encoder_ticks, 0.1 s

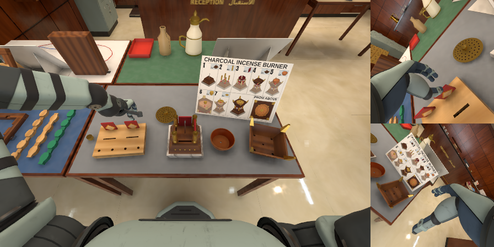R joints 165 1 -89 105 -77 -37 -20, 304 -471 418, 0 0 -100, 100 0 0, 81, tips 13 -11 103, 20 89 104, 5 90 105, -9 34 55. L joints 135 30 23 115 31 17 -15, 526 235 138, 1 0 -100, -100 -7 -1, 22, tips 12 -22 104, 20 -56 105, 5 -56 105, -8 -34 55. Torso joints 694. Base. Head 0 55. Camera 124 1 656, 57 0 -82, 0 -100 0
3931,2064,1031,3243,1173,1633,1816,81,13,-11,103,20,89,104,5,90,105,-9,34,55,3585,2392,2313,3362,2395,2239,1880,22,12,-22,104,20,-56,105,5,-56,105,-8,-34,55,694,0,0,2048,2049,2678

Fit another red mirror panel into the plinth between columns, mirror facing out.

3930,2065,1031,3241,1173,1633,1816,81,13,-10,103,20,89,104,5,90,105,-9,34,55,3551,2424,2279,3340,2354,2265,1830,22,12,-22,104,20,-56,105,5,-56,105,-8,-34,56,694,0,0,2048,2048,2677
